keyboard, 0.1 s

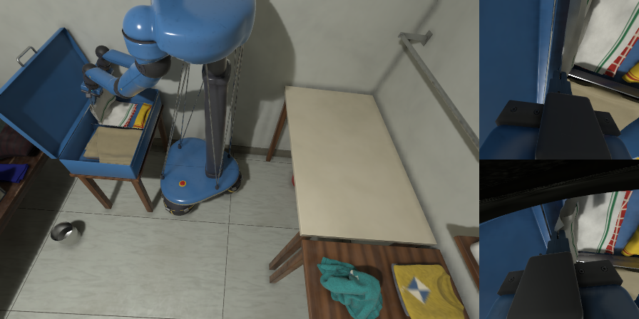R -751 1021 1253, -31 95 1, 95 31 -4, 2. L -759 1021 1084, -31 95 1, 95 31 -4, 2. Base. Camera 1215, 8 81 58, 99 -10 0

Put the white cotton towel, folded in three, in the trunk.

R> a1 f1 x2 L> a1 f1 x2
